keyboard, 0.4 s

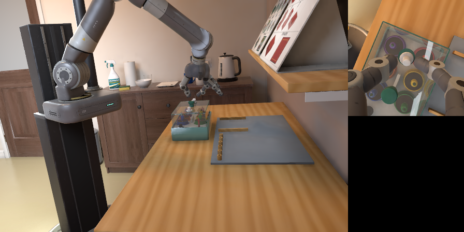R 73 251 1322, -14 88 46, 98 7 17, 25, tips 0 -25 176, 30 125 157, 0 23 178, -30 125 157. Base. Camera 422, -2 26 97, 100 9 0

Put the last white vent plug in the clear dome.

> f14 i1 x2 thumb 0 2 -1 index 0 -2 2 middle 0 -1 0 ring 0 -1 1
